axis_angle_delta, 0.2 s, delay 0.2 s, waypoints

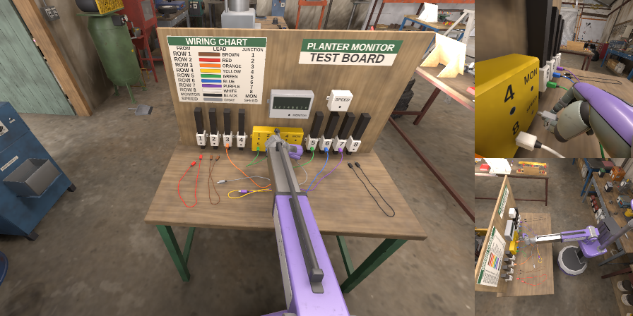R 845 -319 921, 48 -25 -84, -32 -94 10, 0, tips 18 38 122, 16 61 122, 7 32 70, -7 29 64, -17 31 57. Base. Camera 39 154 1692, 72 -14 -67, -19 -98 0

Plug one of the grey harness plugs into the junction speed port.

position: 0.4 -0.1 0.0; rotation: -0.79 0.61 0.01 0.1; gripper: 0.0; thumb: -0.1 1.6 -0.7; index: 0.2 -1.6 -0.5; middle: 0.0 0.0 -0.1; ring: 0.0 0.0 -0.1; little: 0.1 0.0 0.0
base: -0.1 0.1 0.0
